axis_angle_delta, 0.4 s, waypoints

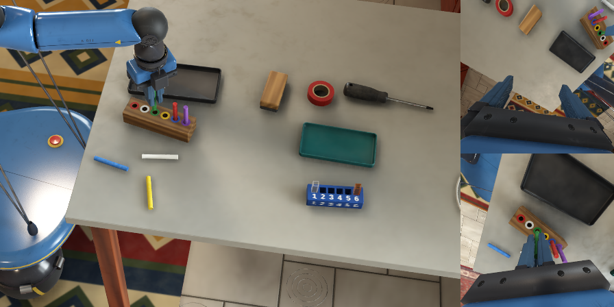R 500 -45 90, 0 0 -100, 69 72 0, 9. L 601 215 270, 2 0 -100, -84 -54 -1, 94. Camera 913 -1014 1424, -13 54 -83, 96 29 4

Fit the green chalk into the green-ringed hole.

right position: 0.0 0.0 -0.5; rotation: -0.02 -0.58 0.81 0.2; gripper: 0.6
left position: -0.1 0.0 0.0
